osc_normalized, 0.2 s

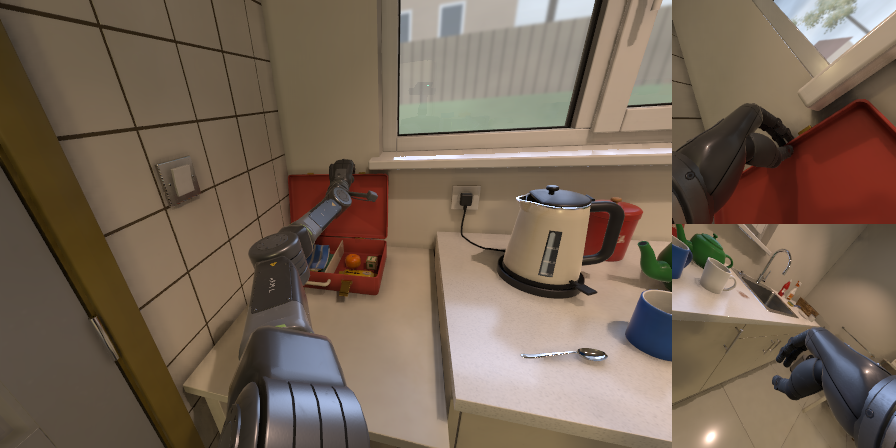R 485 -81 1023, 42 5 -91, 90 10 42, 20, tips 15 29 124, 23 64 125, 6 65 125, -10 40 66, -21 39 60. L 312 998 1129, 38 85 -37, -15 -34 -93, 0, tips 15 -40 124, 24 -55 126, 6 -55 126, -10 -41 57, -22 -42 52. Base. Head 76 23. Camera 57 93 1367, 19 89 -41, 97 -24 -8

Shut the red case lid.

[0.000, 0.000, 0.000, 0.000, 0.000, 0.000, 0.58, 0.000, 0.000, 0.000, 0.000, 0.000, 0.000, 0.000, 0.000, 0.000, 0.000, 0.000, 0.000, 0.000, 0.000, 0.000, -0.025, -0.038, 0.011, 0.013, -0.005, 0.000, 1.00, 0.000, 0.000, 0.000, 0.000, 0.000, 0.000, 0.000, 0.000, 0.000, -0.002, -0.008, -0.004, 0.000, 0.000, 0.000, 0.000, 0.000, 0.000, 0.000, 0.000]
